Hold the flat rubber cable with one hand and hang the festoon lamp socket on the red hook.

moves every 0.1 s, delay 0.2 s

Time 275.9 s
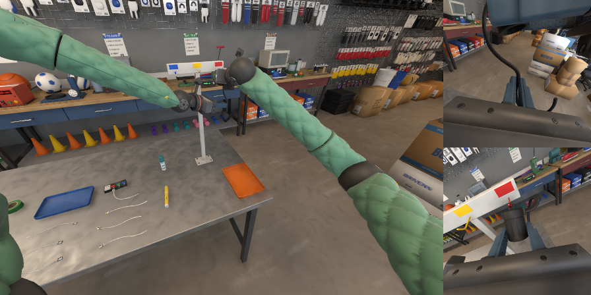C535 R498547444469533589595517527038e607593338 L504571435582525551553500415007e372492339

hold
R501498498500500500536
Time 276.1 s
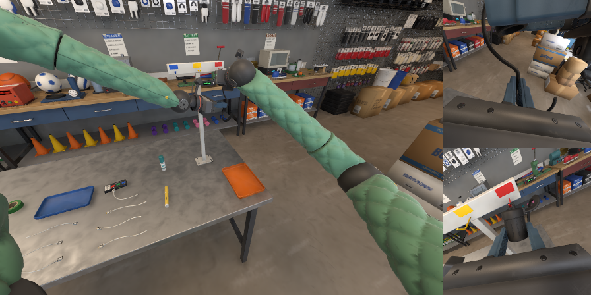C535 R498547445468531589595518527038e607594338 L504571435582525551553500415007e372492339

hold
hold
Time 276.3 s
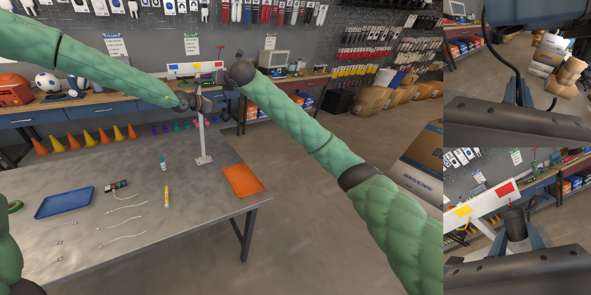C535 R498547445468531589595518527049e607594338 L504571435582525551553500415007e372492339

hold
R503498495
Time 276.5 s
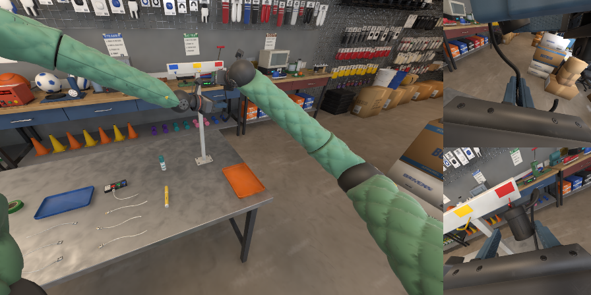C535 R498547445468531589595518527074e607594338 L504571435582525551553500415007e372492339

R505497488
R509495480
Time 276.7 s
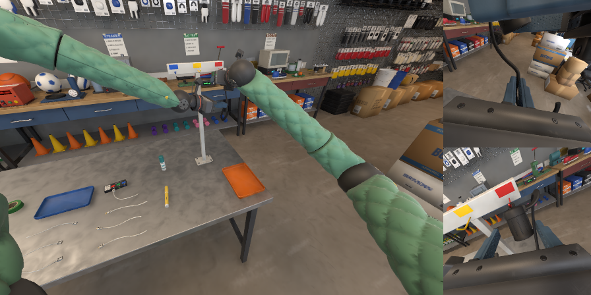C535 R498547445468531589595518527074e607594337 L504571435582525551553500415007e372492339

R511493473
R517493471499500499500 L499498497
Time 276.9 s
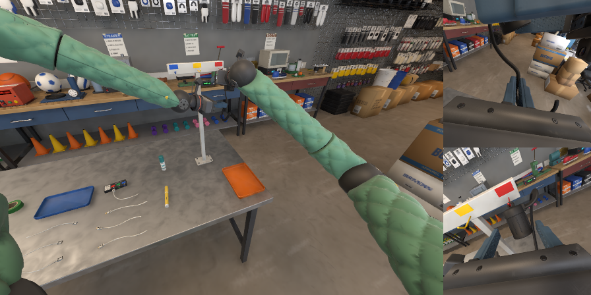C535 R499547443468532589595518527074e608595337 L504571435582525551553500415007e372492339

R523495474498500497500 L494498496
R529497480497500496500 L488498495500499500500
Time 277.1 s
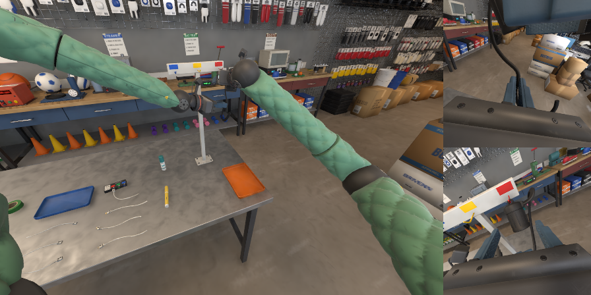C535 R501546438468531590595518527074e611595335 L504571435582525551553500415007e372491339

R532499484496500495500 L483499494500498500500
R531500488495500495500 L483498494500498500500
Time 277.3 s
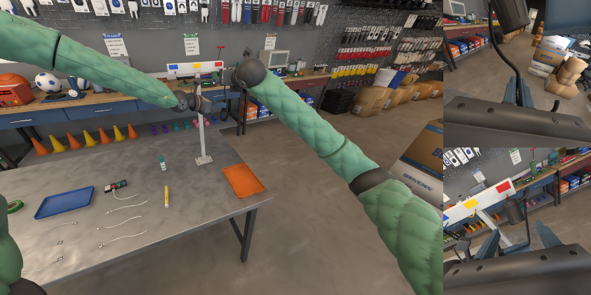C535 R506545432469533589595516527074e616595334 L502571435582525551553500415007e370492339

R528500490496500495500 L485498495500498501500
R521499492497500496500 L489499495
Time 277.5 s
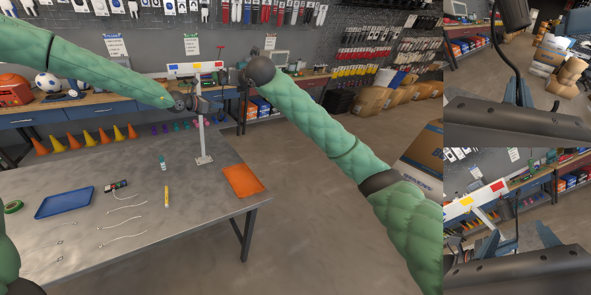C535 R512545429470536588595514527074e621594331 L499571434581525552554500416007e367492337

R515499494498500497500 L492499496500499500500
R509499496 L495499497
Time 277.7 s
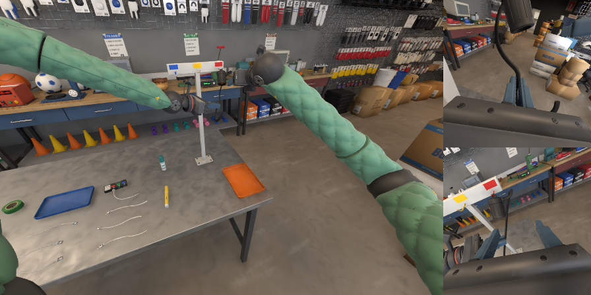C535 R518546427472540587596511526074e626592329 L495571434580526554556500417007e365492335

hold
hold
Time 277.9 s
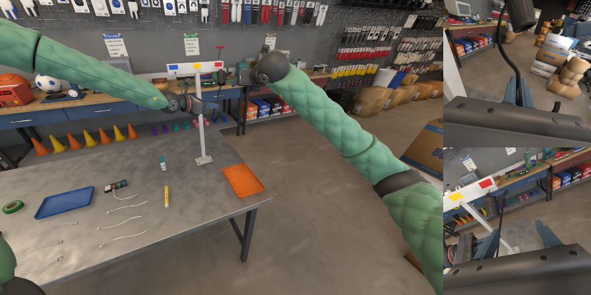C535 R521546426472542586596509526074e628591328 L493571433580526554556500417007e363493333

hold
R501498498
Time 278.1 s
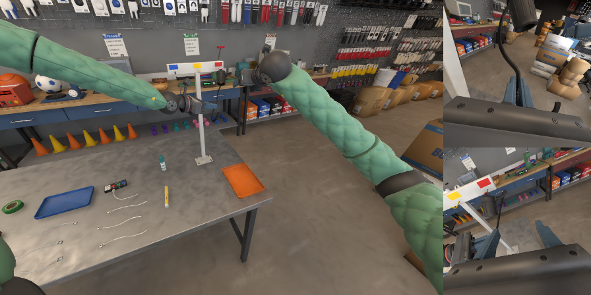C535 R522546426473543586596509526074e629591328 L492571433580526554556500417007e363493333

hold
R501498497 L502498497
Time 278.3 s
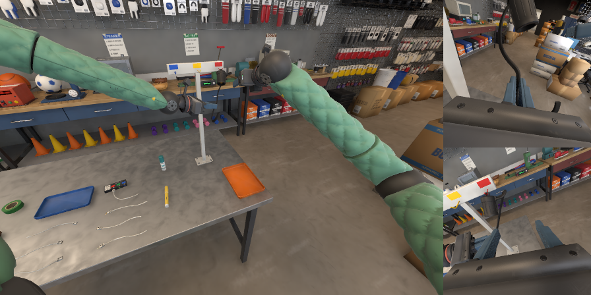C535 R522546426473543586596509526074e629591328 L492571433580526554556500417007e363493333

hold
R501498498 L502498498
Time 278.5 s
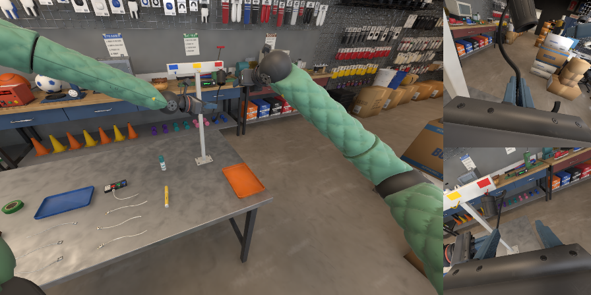C535 R522546426473543586596509526074e629591328 L492571433580526554556500417007e363493333

hold
hold
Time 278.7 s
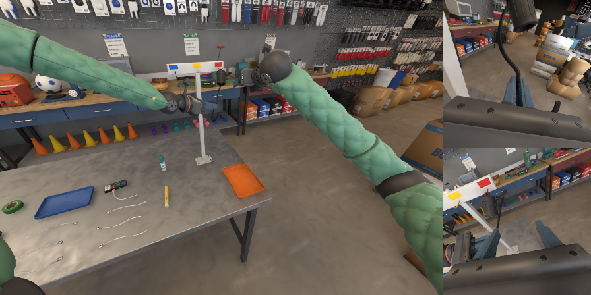C535 R522546426473542586596509526074e629591328 L493571433580526554556500417007e363492333

L501498498500500500538
hold
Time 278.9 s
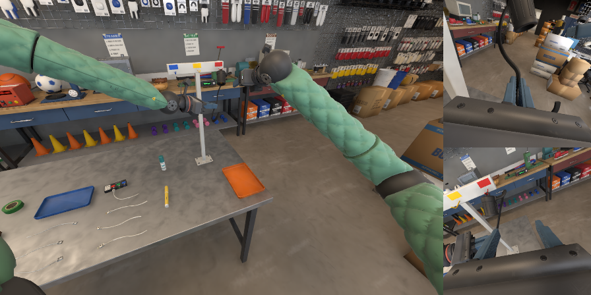C535 R522546426473543586596509526074e629591328 L493571433580526554556500417007e363493333

hold
hold
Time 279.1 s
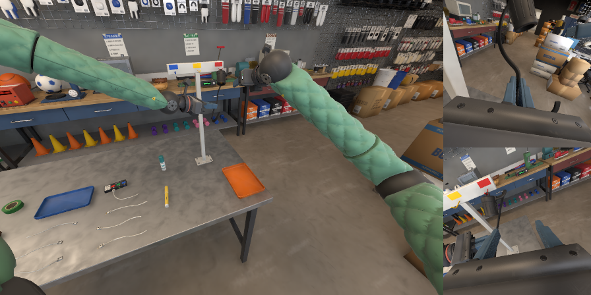C535 R522546426473543586596509526074e629591328 L493571433580526554556499417014e363493333

L501498497
L496495493
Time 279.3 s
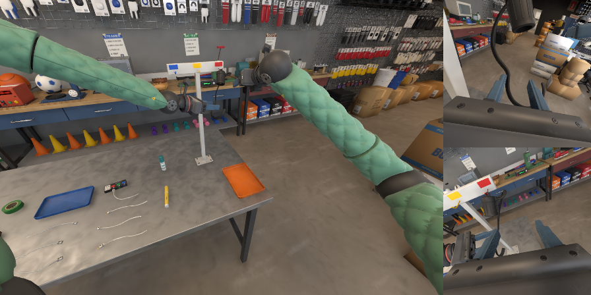C535 R522546426473543586596509526074e629591328 L493571433580526554556499417045e363493333

L489492489e490505495
L480487484e480508487
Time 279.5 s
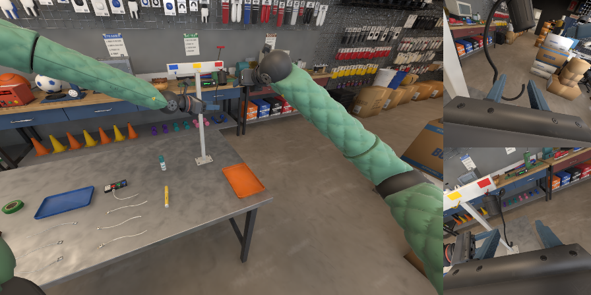C535 R522546426473542586596509526074e629591328 L493571433580526554556499417045e363493333

L475483479501499500500e469515481
R500498498 L472482478e464522478
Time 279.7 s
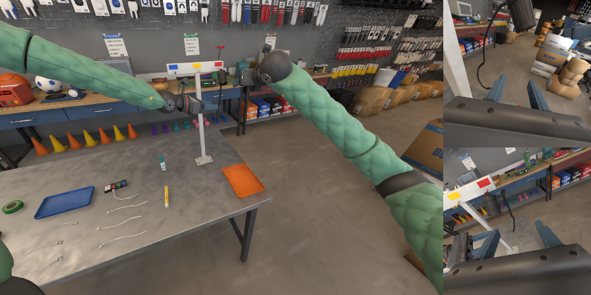C535 R522546426473543586596509526074e629591327 L489569431580526554556499417045e357492328

L474483479e465526479
L478486482e468529482
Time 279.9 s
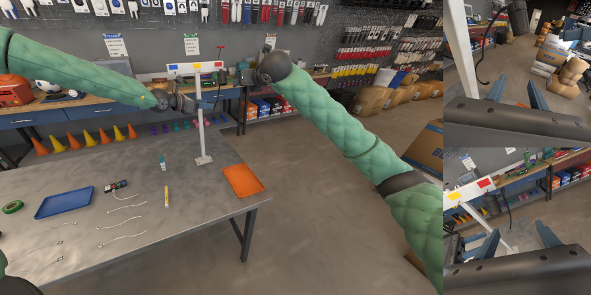C535 R522546426473542586596509526074e629591328 L483566426579526555557500418045e349495321

L483489485e473530487
R502499499 L490492489e480528494
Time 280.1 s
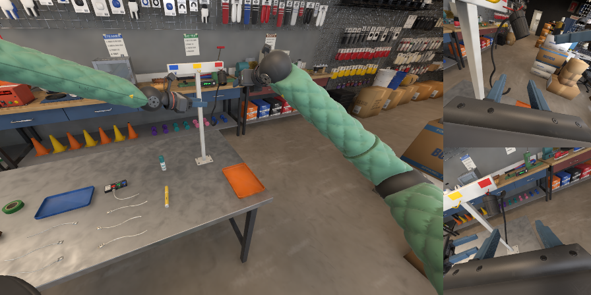C535 R522546426473542586596509526074e629591328 L477563423579525555557500418045e343499316

L495494491e485525498
L499496493e493519503
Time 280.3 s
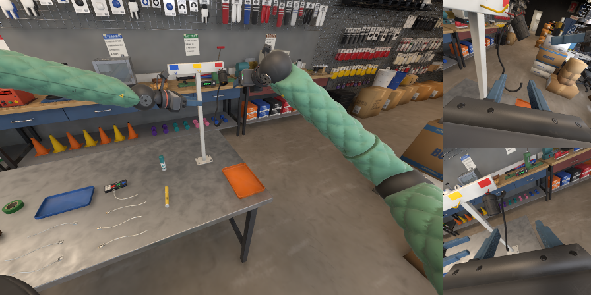C535 R522546426473542586596509526074e629591328 L474561421579525555557500418045e339503312

R501498498 Le497514506
hold
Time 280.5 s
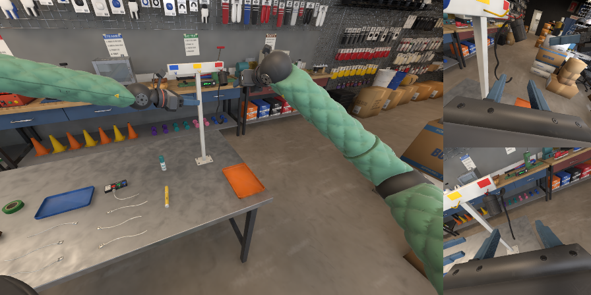C535 R522546426473543586596509526074e629591328 L472560420579526555557500418045e337504311

hold
hold
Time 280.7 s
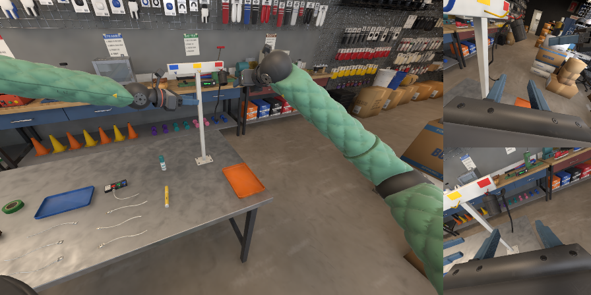C535 R522546426473543586596509526074e629591328 L472560419579526555557500418045e336504311

hold
hold
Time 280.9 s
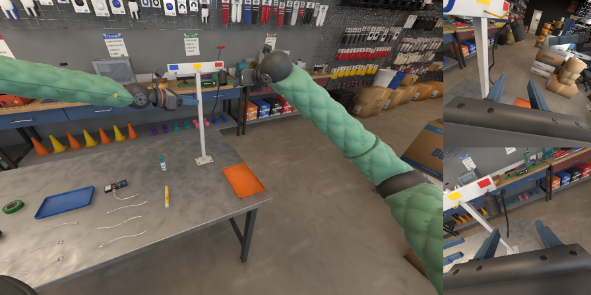C535 R522546426473542586596509526074e629591328 L472560419579526555557500418045e336505311

hold
hold
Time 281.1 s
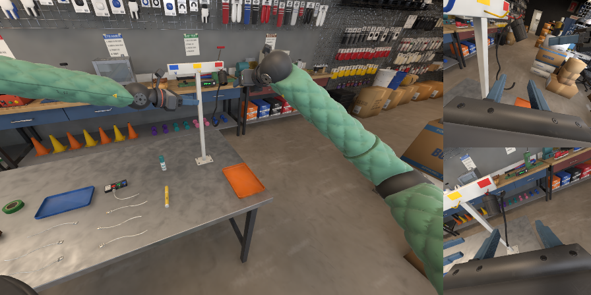C535 R522546426473543586596509526074e629591328 L472560419579526555557500418045e336505311

hold
hold
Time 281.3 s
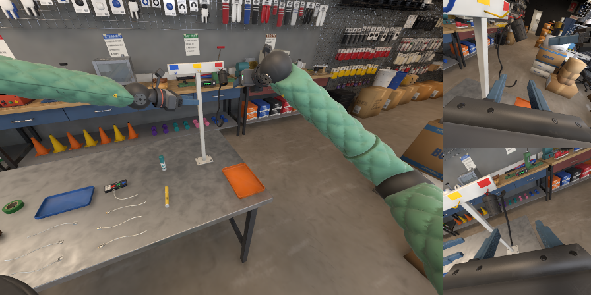C535 R522546426473543586596509526074e629591328 L472560419579526555557500418045e336505311

hold
hold
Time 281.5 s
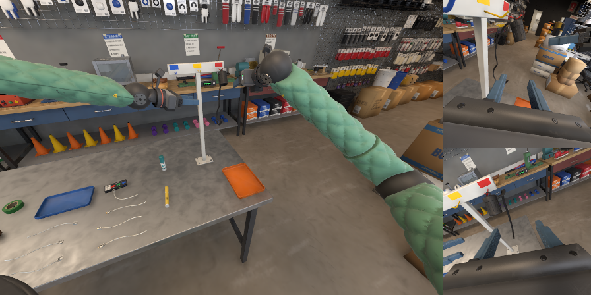C535 R522546426473543586596509526074e629591328 L472560419579526555557500418045e336505311

hold
hold
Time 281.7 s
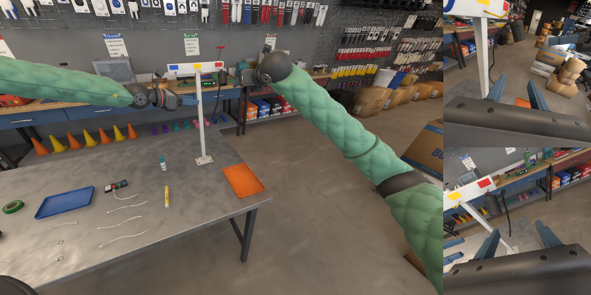C535 R522546426473542586596509526074e629591328 L472560419579526555557500418045e336505311

hold
hold
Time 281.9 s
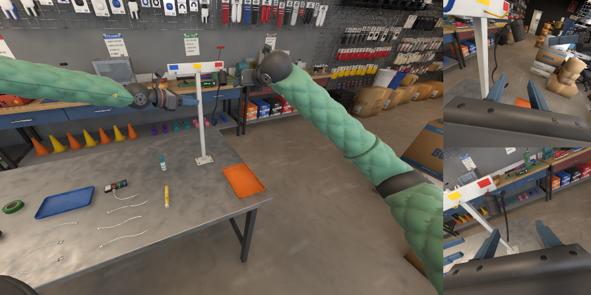C535 R522546426473543586596509526074e629591328 L472560419579526555557500418045e336505311

hold
hold
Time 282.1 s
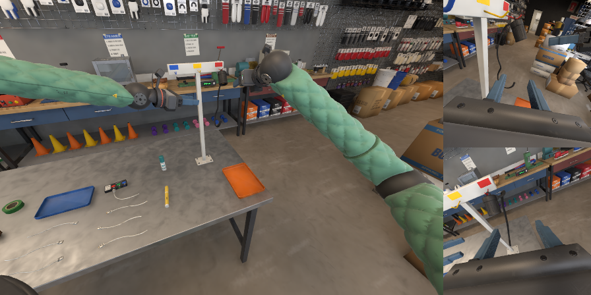C535 R522546426473543586596509526074e629591328 L472560419579526555557500418045e336505311

hold
hold
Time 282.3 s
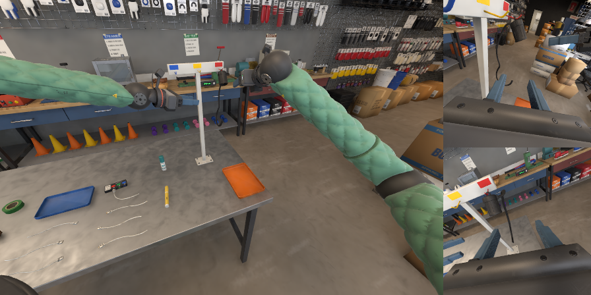C535 R522546426473543586596509526074e629591328 L472560419579526555557500418045e336505311

hold
hold
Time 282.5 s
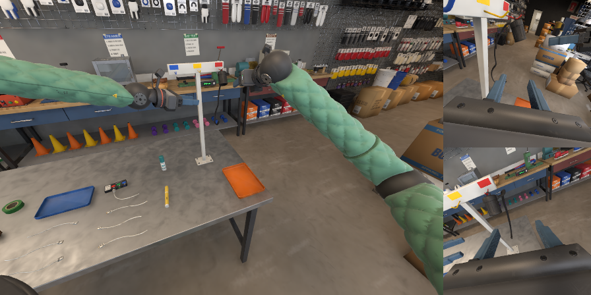C535 R522546426473543586596509526074e629591328 L472560419579526555557500418045e336505311

hold
hold
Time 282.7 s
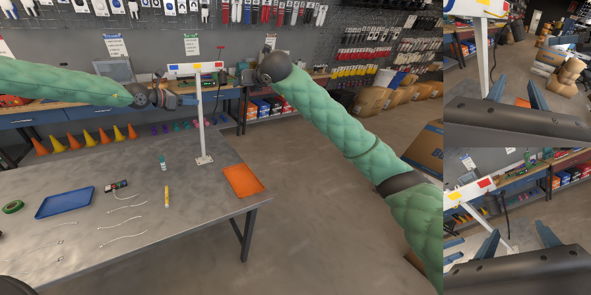C535 R522546426473543586596509526074e629591328 L472560419579526555557500418045e336505311

hold
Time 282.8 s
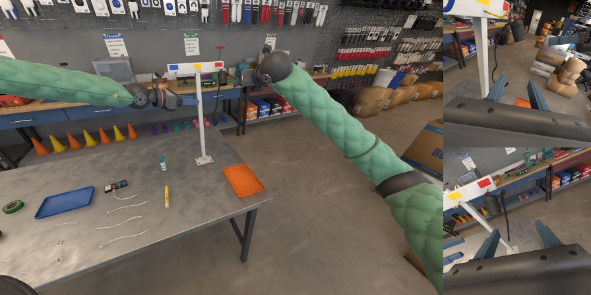C535 R522546426473543586596509526074e629591328 L472560419579526555557500418045e336505311

hold
hold
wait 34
done
